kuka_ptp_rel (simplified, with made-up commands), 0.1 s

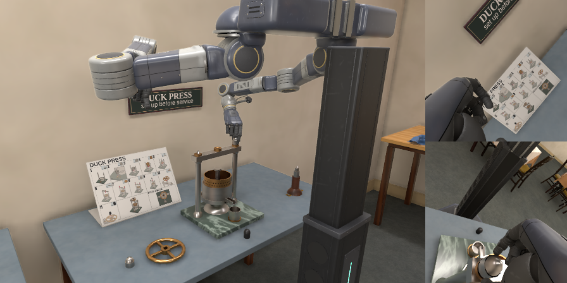R joints 19 70 -86 33 99 -105 -141, 513 -191 338, 0 0 -100, -91 41 0, 22, tips 15 21 124, 15 73 125, 6 44 74, -10 40 66, -21 39 60. L joints 69 83 -81 106 74 -65 20, 503 258 527, 0 0 -100, -95 30 0, 29, tips 16 -17 107, 16 -77 108, 6 -44 74, -9 -40 66, -21 -39 60. Torso joints 836. Base. Camera -518 770 740, 75 -60 -28, -62 -78 2

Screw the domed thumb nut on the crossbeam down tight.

R: PTP_REL {A1 -0.97, A2 0.26, A3 -0.54, A4 -0.45, A5 -1.03, A6 -0.73, A7 -2.99}
R: GRIP(22.5)
